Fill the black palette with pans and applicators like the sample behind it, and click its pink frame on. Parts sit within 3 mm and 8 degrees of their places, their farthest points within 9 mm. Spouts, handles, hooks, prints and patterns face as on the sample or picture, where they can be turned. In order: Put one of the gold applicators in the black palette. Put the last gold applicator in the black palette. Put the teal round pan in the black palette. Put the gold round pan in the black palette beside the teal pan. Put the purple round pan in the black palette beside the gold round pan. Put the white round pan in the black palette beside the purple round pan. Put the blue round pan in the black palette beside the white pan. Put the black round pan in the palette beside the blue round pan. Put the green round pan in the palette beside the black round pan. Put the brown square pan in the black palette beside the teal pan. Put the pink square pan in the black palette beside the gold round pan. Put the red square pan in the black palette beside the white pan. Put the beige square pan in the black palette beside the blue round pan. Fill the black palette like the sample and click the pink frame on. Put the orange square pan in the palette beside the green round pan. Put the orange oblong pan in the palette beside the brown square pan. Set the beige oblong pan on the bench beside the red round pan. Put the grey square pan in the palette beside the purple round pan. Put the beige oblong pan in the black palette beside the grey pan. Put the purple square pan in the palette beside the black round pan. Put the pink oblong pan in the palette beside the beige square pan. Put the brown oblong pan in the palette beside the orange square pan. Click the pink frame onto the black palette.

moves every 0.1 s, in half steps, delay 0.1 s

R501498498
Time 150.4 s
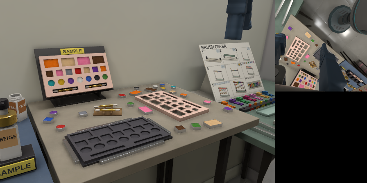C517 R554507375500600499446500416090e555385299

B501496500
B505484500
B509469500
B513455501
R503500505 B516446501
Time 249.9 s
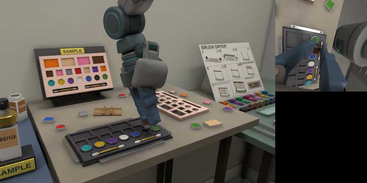C517 R512561381531594486544473414021e539436336

R402498461499492502500
R401504462500492502500
R402506461500492502500
R416510466500492500500
R434508474
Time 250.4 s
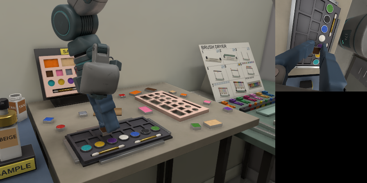C517 R486562371533594489550473418021e526441335

R457508483499498502500
R475506490499498502500
R491502496
hold
hold
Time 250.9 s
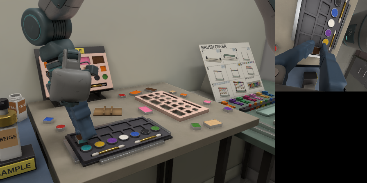C517 R476564367533594489553473419021e519444334

R502498500
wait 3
R502498500
hold
hold
R500502502
R501506504
R501510504
R500510502
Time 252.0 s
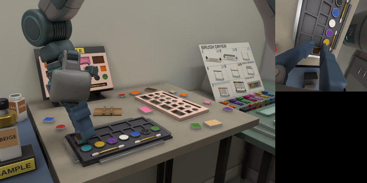C517 R475565368533594489553473419021e518444335

R502508500
R502504500
hold
R502500500
hold
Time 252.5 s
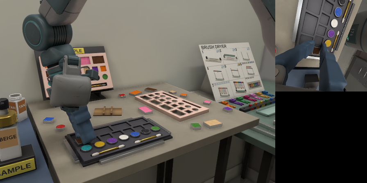C517 R475567368532594489553473419021e517445336

hold
R502498500500500500510
R502498500500500500504
hold
hold
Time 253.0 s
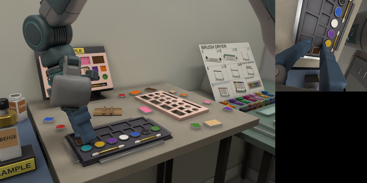C517 R475567368533594489553473419030e517445336

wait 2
R501496498
R501490498
R504482501500500500504
R512474509502498500500
R527470520502496500500
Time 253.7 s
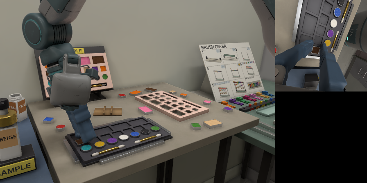C517 R475565368533594489553473419025e518445335

R552474539501494498500
R575486558503490495500
R586494568505488495500
R588498569505486495500
R588498568504486493500
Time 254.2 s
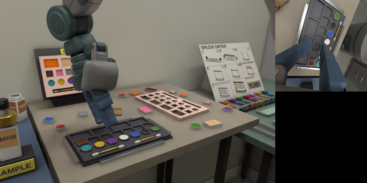C517 R489561379535593493557473422029e526441337

R588498569506486492500
R586498570507488494500
R588498568507488494500
R588498568507486494500
R588498568507486494500
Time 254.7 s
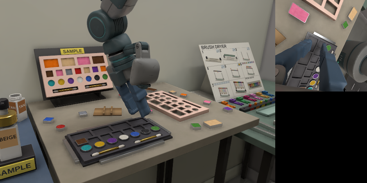C517 R511561397539592501564473428029e534440342

R586496570507488494500
R586498568507488494500
R586498568507486494500
R588498568507486494500
R588496568507486494500
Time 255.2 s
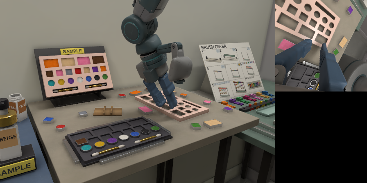C517 R533561415542590509571474435029e542439347

R586496568509488494500
R586496568509488494500
R586498568507486496500
R586504570507486496500
R584508568507488496500
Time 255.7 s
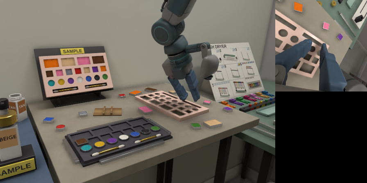C517 R554561433544588519577474441029e550441353

R573510559507490496500
R558508544505490497500
R538506530505492497500
R523504517
R512502507
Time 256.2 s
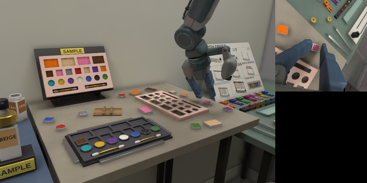C517 R571564446544586526581474447029e556444360

R504498501
hold
hold
hold
hold
